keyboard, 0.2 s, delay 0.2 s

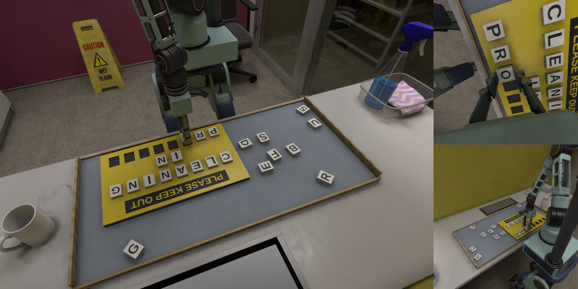R -131 588 581, 0 100 0, 34 0 -94, 41. Base. Camera 1400, -3 74 67, 100 4 0

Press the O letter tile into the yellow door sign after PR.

> f6 s1 x11
